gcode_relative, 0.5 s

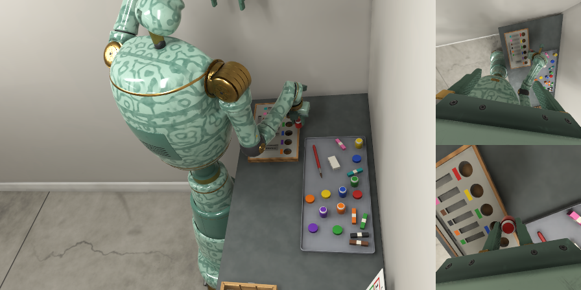R 372 -257 82, 16 5 -99, 22 -97 -1, 31. L 345 -48 637, 0 0 -100, 0 -100 0, 110. Base. Camera -741 -917 1390, 48 51 -72, 53 -82 -23

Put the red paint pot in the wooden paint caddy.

T1 G91 G1 X92.3 Y80.0 Z-7.3 A0.3 B-0.1 C7.7 S21.6
